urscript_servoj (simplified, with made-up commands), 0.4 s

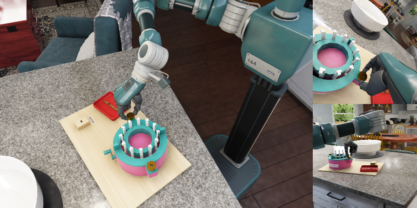R joints 108 55 -111 117 -121 67 -98, 550 -163 106, 2 6 -100, 99 -17 1, 10, tips 13 29 123, 16 65 125, 6 44 68, -9 40 60, -21 40 54. Torso joints 718. Base. Camera 785 282 721, -41 -52 -75, -78 62 -1
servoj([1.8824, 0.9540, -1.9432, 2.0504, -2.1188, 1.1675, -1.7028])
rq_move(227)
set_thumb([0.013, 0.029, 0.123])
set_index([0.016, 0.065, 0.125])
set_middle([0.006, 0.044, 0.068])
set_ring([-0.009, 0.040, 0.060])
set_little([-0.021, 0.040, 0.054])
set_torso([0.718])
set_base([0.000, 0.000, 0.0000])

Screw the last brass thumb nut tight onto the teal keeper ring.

servoj([1.8822, 0.9425, -1.9408, 2.0480, -2.1168, 1.1858, -1.6793])
rq_move(255)
set_thumb([0.020, 0.057, 0.112])
set_index([0.020, 0.036, 0.112])
set_middle([0.006, 0.044, 0.064])
set_ring([-0.010, 0.041, 0.057])
set_little([-0.021, 0.040, 0.051])
set_base([0.000, 0.000, -0.0005])
